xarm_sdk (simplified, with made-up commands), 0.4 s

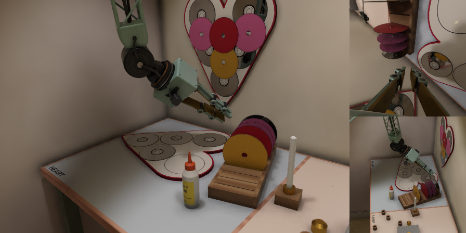R 909 167 116, 72 -33 -61, -14 79 -59, 20. Camera 192 -330 411, 67 67 -32, 69 -72 -6
arm.set_servo_cartesian([909.4, 167.4, 116.3, -135.8, 31.8, -143.1])
arm.set_gripper_position(97)

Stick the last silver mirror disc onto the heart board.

arm.set_servo_cartesian([910.1, 156.2, 127.4, -142.6, 36.6, -163.3])
